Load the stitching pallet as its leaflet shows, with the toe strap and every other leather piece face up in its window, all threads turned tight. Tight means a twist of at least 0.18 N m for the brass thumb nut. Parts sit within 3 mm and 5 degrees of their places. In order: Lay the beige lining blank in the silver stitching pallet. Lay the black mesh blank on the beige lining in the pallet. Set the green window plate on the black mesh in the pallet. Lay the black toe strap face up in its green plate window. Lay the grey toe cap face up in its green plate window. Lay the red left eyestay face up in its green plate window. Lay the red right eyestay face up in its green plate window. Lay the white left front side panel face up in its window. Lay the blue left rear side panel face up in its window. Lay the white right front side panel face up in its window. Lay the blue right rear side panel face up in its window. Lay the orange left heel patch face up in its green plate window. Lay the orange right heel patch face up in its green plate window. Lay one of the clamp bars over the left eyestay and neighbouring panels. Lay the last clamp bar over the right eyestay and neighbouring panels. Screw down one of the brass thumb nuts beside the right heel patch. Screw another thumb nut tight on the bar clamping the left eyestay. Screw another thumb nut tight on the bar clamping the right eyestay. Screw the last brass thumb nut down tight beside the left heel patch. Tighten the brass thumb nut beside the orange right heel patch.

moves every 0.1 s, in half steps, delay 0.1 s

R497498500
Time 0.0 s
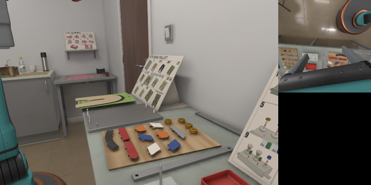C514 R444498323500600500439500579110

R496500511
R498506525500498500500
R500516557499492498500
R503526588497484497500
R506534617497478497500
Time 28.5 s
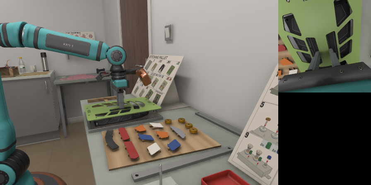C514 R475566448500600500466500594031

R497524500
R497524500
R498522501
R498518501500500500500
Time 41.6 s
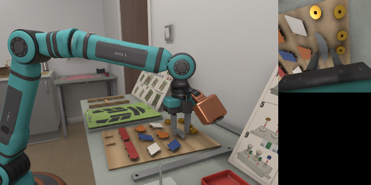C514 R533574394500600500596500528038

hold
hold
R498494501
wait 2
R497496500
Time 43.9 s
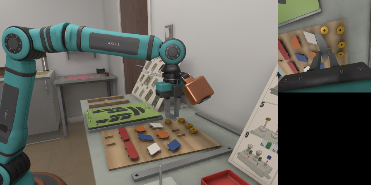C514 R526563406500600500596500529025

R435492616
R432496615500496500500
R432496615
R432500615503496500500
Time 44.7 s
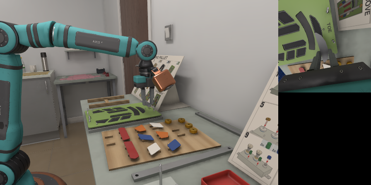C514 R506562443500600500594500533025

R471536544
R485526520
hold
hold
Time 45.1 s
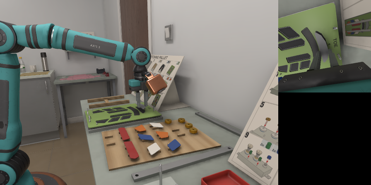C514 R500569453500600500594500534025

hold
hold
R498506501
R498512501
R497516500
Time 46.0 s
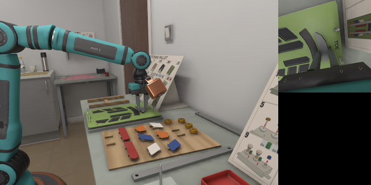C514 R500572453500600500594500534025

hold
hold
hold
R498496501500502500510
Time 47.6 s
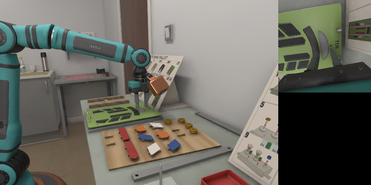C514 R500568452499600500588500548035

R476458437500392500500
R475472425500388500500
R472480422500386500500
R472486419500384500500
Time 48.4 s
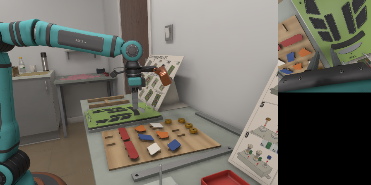C514 R492561428499600500481500598035

R471498418500384500500
R472500419500386500500
R472500419500386500500
R472504419500386500500
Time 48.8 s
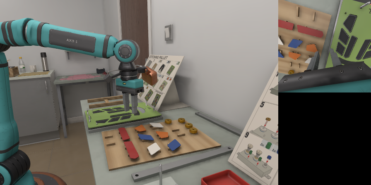C514 R488561415500600500425500566035

R471510420500384500500
R473518423498386501500
R475526432498392501500
R483530451498414501500
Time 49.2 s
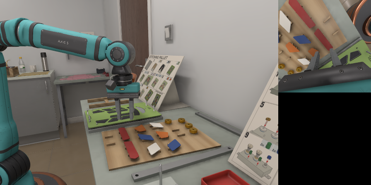C514 R484564402500600500400500507035

R489530470500440500500
R493520488500466500500
hold
hold
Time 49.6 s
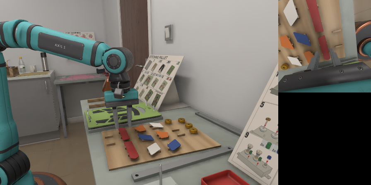C514 R482568397500600500404500473035

R497498500
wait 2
R497510500500500500503
R497522500
R497530500
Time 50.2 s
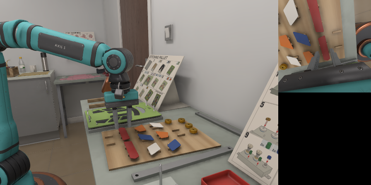C514 R482569397500600500404500472037

R497528500
R498518501
R498510501
R498504501
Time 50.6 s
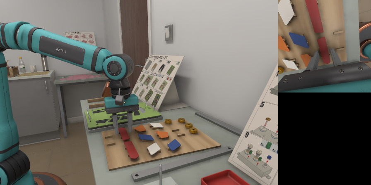C514 R482574397500600500404500472038

hold
hold
R497498500
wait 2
R497498500500500500484
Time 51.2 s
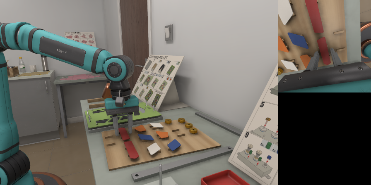C514 R482575397500600500404500472038

hold
hold
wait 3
R498492501
R497484503499504498500
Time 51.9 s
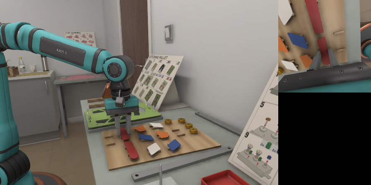C514 R482575397500600500404500472025

R494456518499524498500
R489430537500548500500
R483424571500568500500
R478438596500578500500
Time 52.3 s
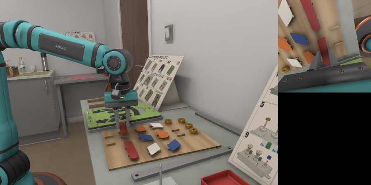C514 R482568400500600500401500488025

R474460617500582500500
R471476625502584499500
R470488631502586499500
R470496631502586499500
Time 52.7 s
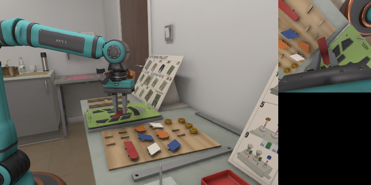C514 R478561419500600499406500534025

R470500631502586499500
R470506631502586499500
R470518628502584499500
R471530617502580499500
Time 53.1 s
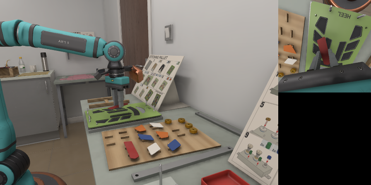C514 R474562440500600499433500574025

R480538586502564499500
R486540553502546499500
R492530525
hold
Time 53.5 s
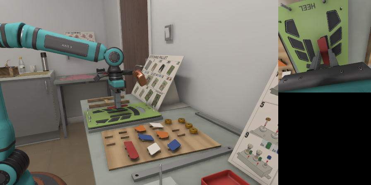C514 R471568453500600500463500593025

R497504503500504500500
hold
hold
hold
R497504500
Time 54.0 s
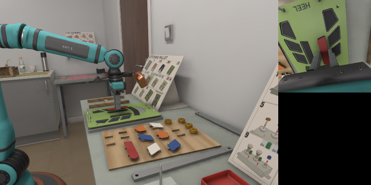C514 R471569454500600500466500594025

R497512500
R497516500
R497514500
hold
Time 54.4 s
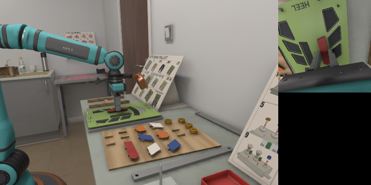C514 R471571454499600500466500594025

R499504498
hold
hold
hold
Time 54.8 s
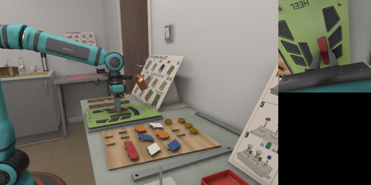C514 R471573454500600500466500594025

hold
R497498500500500500510
hold
hold
hold
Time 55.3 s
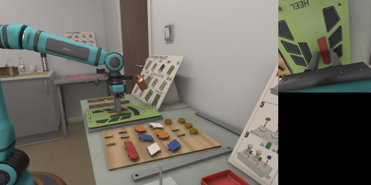C514 R471573454499600500466500594035

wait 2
R497480500500504500500
R501462492500512500500
R507442461500532500500
R516436425500552500500
R524446387500566500500
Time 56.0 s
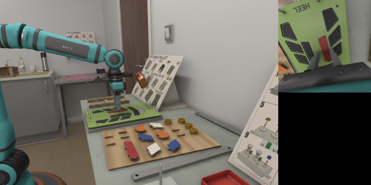C514 R471568452499600500472500596035

R530462367500574500500
R531480355499576498500
R533490351499578498500
R532496350497578500500
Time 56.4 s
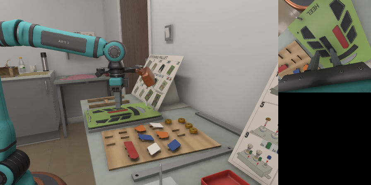C514 R476561433499600501511499599035

R533498348497578500500
R532500347497578500500
R532500347497578500500
R532502347498578501500
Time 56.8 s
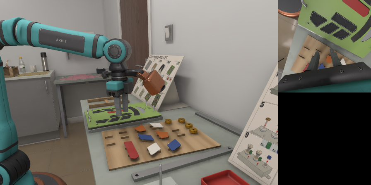C514 R481561408500600501552499585035

R533504348498578501500
R532514352498576501500
R530526364497572500500
R522536397497558500500
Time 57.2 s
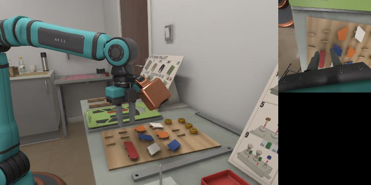C514 R487562384500600502584499554035

R512540436497542500500
R505530468
hold
hold
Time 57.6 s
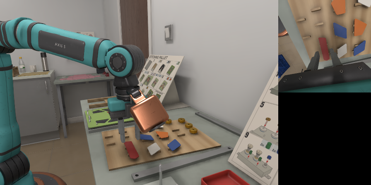C514 R490568371500600501596500529035

hold
hold
hold
R498510501500502500503
R498522501
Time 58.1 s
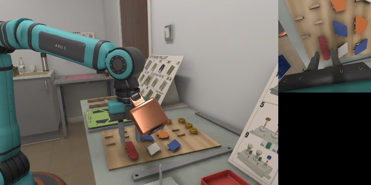C514 R490569370500600500596500528035

R498530501
R497528500500502500500
R496520501
R496512501
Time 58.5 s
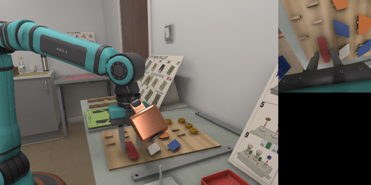C514 R490573370500600500596500527038

hold
hold
hold
hold
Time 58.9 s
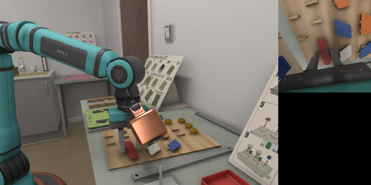C514 R490575370500600500596500527038

R497496500500500500484
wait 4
R498498501
hold
hold
R497492500
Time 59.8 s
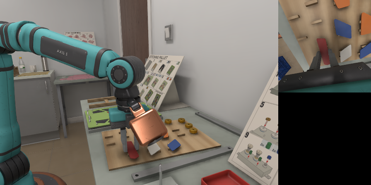C514 R490575370500600500596500527025

R497482503500496500500
R494454518500478500500
R489428540500454500500
R481424575500436500500
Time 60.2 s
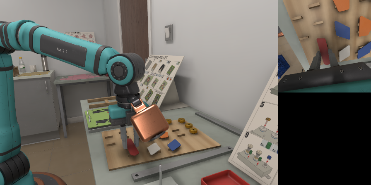C514 R490571371499600500594500533025

R476438603502426499500
R471460622502422499500
R470478631502420499500
R470488633502420499500
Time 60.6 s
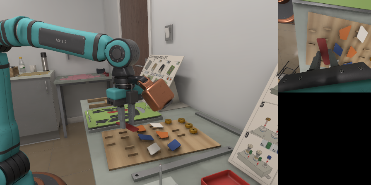C514 R487562388500600500573500568025

R468496635502420499500
R468498635503420500500
R467498636501420502500
R468500638501420502500
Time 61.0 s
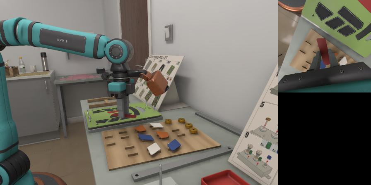C514 R482561409500600499535501594025

R467506636503420500500
R470518631503422500500
R471532619503426500500
R479540587503440500500
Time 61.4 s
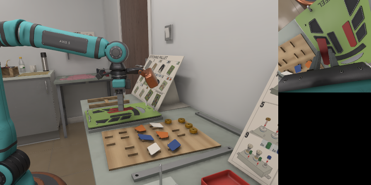C514 R477563431499600499491501600025

R485540554502458499500
R492530525502476499500
hold
hold
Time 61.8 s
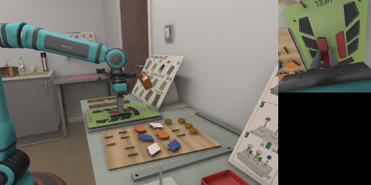C514 R475569440500600500468500595025

hold
hold
R498506501
R498512501500498500500
R498514501
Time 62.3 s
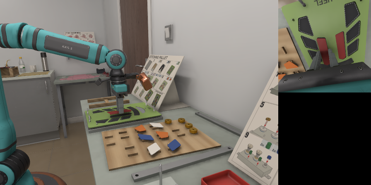C514 R475570440500600500467500594025

R498512501
R498508501
hold
R497502500
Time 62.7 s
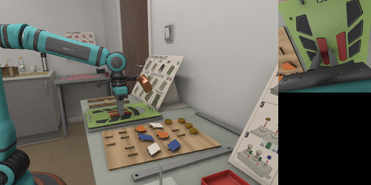C514 R476572440500600500466500594025

hold
hold
hold
R497498500500500500510
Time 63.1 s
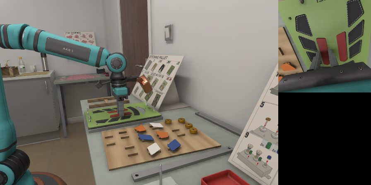C514 R476573440500600500466500594025

hold
hold
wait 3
R499482498500496500500
R501464494500490500500
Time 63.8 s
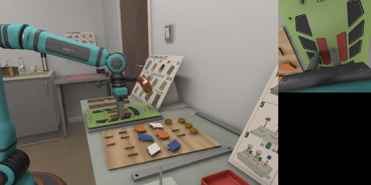C514 R476573440500600500466500594035

R511446470500472500500
R526436440500454500500
R539446409500438500500
R549460390500432500500
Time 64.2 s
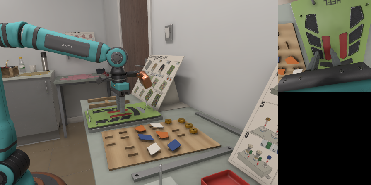C514 R477566436500600500454500589035

R553478379500430500500
R555488375500430500500
R554494373500428500500
R554496373497428500500
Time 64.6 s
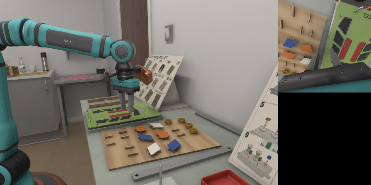C514 R486561418500600501424499565035

R555498375497428500500
R555498375497428500500
R555502375500428500500
R555504375500430500500
